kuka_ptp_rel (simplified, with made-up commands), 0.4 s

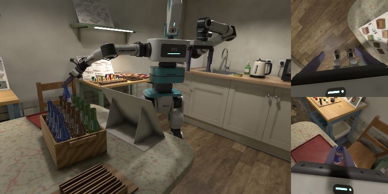R joints 90 48 109 104 140 48 -72, -50 -809 937, -18 -68 -71, -97 26 0, 28. L joints 116 17 -94 87 -65 95 -109, 439 36 1128, 0 0 -100, 0 -100 0, 128. Torso joints 397. Base. Camera 1362 -559 1250, -92 27 -28, 27 96 4

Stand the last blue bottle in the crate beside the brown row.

R: PTP_REL {A1 4.58, A2 -7.59, A3 -12.35, A4 2.89, A5 -10.32, A6 5.84, A7 6.97}
R: GRIP(0.0)
L: PTP_REL {A1 -0.04, A2 -0.13, A3 -0.04, A4 -0.05, A5 -0.04, A6 -0.04, A7 0.06}
